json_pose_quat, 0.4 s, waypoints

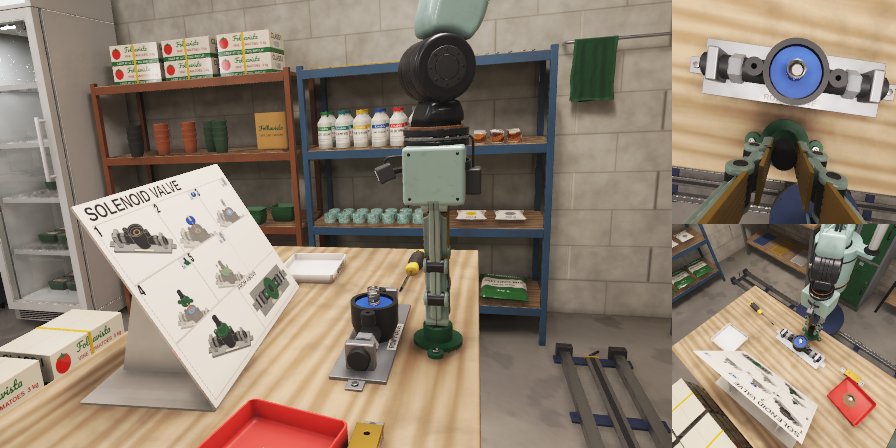R 572 247 64, 0 0 -100, 0 -100 0, 29. Camera 520 949 362, 27 -93 -23, -96 -27 -6
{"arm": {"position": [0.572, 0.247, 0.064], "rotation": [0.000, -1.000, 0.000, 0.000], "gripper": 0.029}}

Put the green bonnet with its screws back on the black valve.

{"arm": {"position": [0.572, 0.247, 0.080], "gripper": 0.000}}
